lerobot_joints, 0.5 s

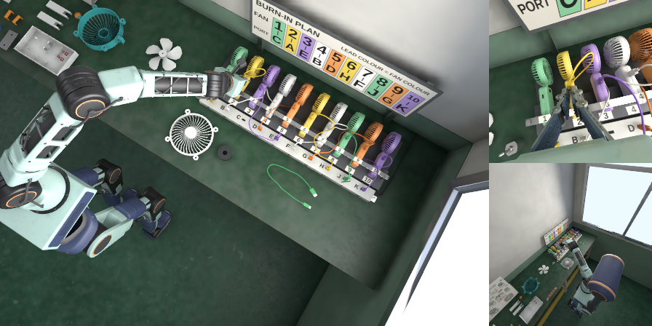R joints 25 54 -8 79 50 26 -69, 694 -297 102, 53 -1 -85, -1 -100 1, 7. Torso joints 371. Base. Camera 246 -600 1232, 16 12 -98, 52 -86 -1
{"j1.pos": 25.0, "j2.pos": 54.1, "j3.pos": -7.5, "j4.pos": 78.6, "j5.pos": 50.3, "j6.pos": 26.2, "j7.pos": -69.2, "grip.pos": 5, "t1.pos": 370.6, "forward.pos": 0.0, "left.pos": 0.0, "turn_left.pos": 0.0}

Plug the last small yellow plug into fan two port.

{"j1.pos": 24.9, "j2.pos": 54.0, "j3.pos": -7.7, "j4.pos": 78.6, "j5.pos": 50.2, "j6.pos": 26.3, "j7.pos": -69.1, "grip.pos": 22, "t1.pos": 370.9, "forward.pos": 0.0, "left.pos": -0.2, "turn_left.pos": 0.0}
